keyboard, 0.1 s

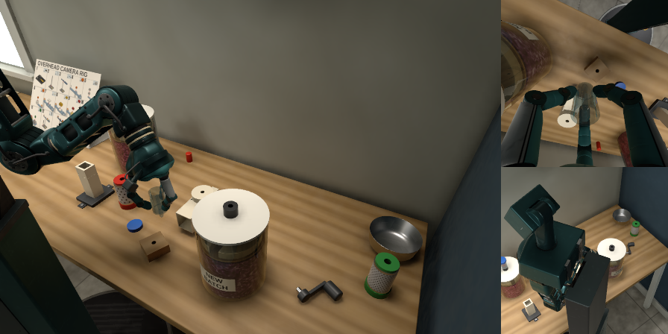R -216 488 542, -1 100 0, -79 -1 61, 29, tips 0 -22 152, 20 12 152, -20 12 152. Base. Camera 671, 0 58 81, 100 0 0

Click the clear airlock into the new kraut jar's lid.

> d11 r18 s6 x15
